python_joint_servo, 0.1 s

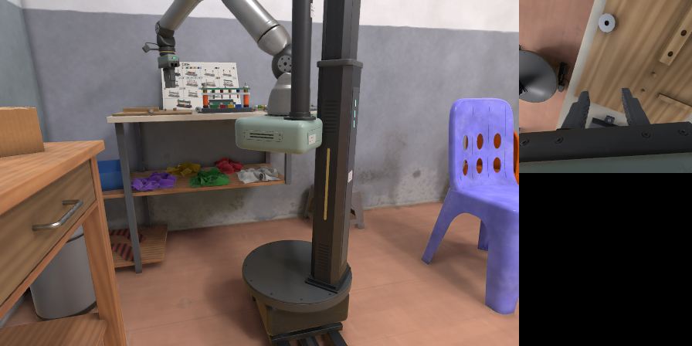R joints -13 36 -21 81 13 67 98, 625 -14 926, -1 0 -100, 95 -31 -1, 44. Torso joints 421. Base. Camera -402 906 876, 51 -82 -26, -85 -52 -1
arm.servo_j([-0.219, 0.621, -0.371, 1.407, 0.226, 1.166, 1.702])
arm.gripper.move(0.044)
torso.move(0.421)
base.move(0.000, 0.000, 0.000)

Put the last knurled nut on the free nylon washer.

arm.servo_j([-0.252, 0.687, -0.326, 1.359, 0.227, 1.131, 1.658])
base.move(0.000, 0.000, 0.001)
